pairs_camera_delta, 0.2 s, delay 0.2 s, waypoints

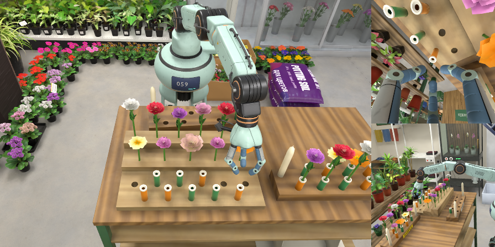R 176 135 835, 3 90 43, 92 -19 34, 34, tips 0 -25 146, 22 13 146, -22 12 146. Base. Camera 820, 3 -73 -69

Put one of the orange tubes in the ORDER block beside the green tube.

position x=-1 y=+41 z=+11 rotation rx=-1.9 ry=+0.7 rz=-0.3 grip=-1 thumb thumb_x=+0 thumb_y=+0 thumb_z=+0 index index_x=+0 index_y=+0 index_z=+0 middle middle_x=+0 middle_y=+0 middle_z=+0 | base forward=+1 left=+1 turn_left=+0.0
